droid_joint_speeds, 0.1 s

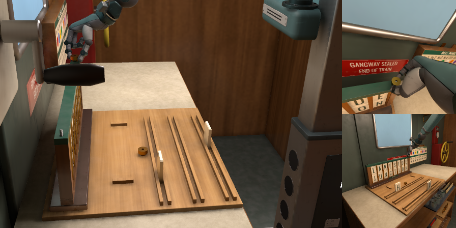R joints -82 67 66 2 38, 135 761 207, -34 28 -90, 61 79 2, 13, tips 15 26 124, 16 65 125, 6 44 66. Torso joints 866. Base. Camera -1088 667 597, 89 -15 -43, -15 -99 3

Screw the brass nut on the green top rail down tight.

[-0.08, 0.15, -0.51, 0.56, -1.96, 0.81, 0.000, 0.000, 0.000, 0.000, 0.000, 0.000, 0.000, 0.000, 0.000, 0.000, 0.000, 0.000, 0.00]
